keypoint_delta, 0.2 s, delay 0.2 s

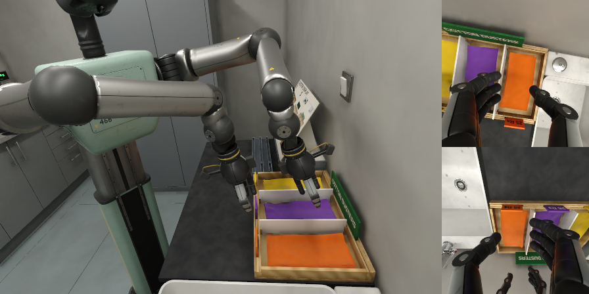R 24 465 567, 23 97 0, 1 0 100, 50, tips 0 -34 145, 23 33 147, 0 33 147, -23 33 147. L 209 467 568, 34 94 -2, -2 -1 -100, 49, tips 0 34 145, 23 -33 147, 0 -33 147, -23 -33 147. Base. Camera 682, -5 45 89, 99 11 0

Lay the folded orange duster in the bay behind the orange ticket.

R478485499499499492494503501t500500500i500500500m500500500r500500500 L482485504497500492492504501t500501500i500500500m500500500r500500500
